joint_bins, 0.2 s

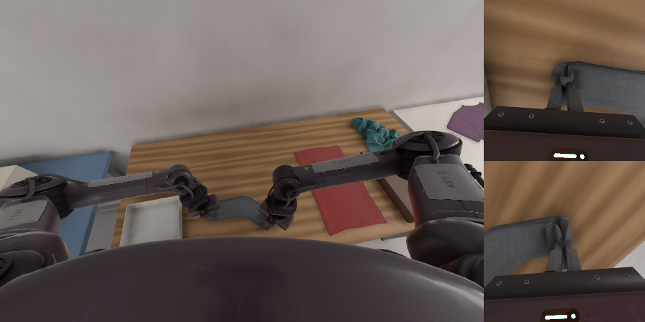R joints 73 35 -115 121 -67 -30 31, 271 -120 50, 0 -2 -100, -61 -79 2, 7. L joints 49 48 -90 113 -63 -36 161, 314 138 15, 3 -8 -100, 29 -95 9, 8. Torso joints 859. Base. Head 0 57. Camera 124 0 716, 54 0 -84, 0 -100 0

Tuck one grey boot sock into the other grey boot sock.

145 101 132 116 117 160 126 16 128 128 128 128 128 128 128 14 128 128 128 128 128 128
